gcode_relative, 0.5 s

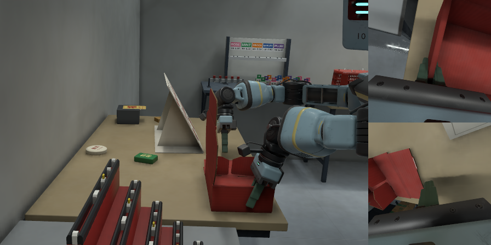R 590 -325 34, -4 43 -90, 0 -90 -43, 0. L 561 119 32, 33 0 -94, 3 -100 1, 9. Base. Camera 744 1088 484, 0 -97 -24, -100 -1 4

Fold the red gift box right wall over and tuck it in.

T1 G91 G1 X-1.1 Y1.2 Z0.9 A0.0 B0.0 C0.0 S0.3
T2 G91 G1 X0.0 Y0.0 Z0.0 A0.0 B0.0 C0.0 S0.2
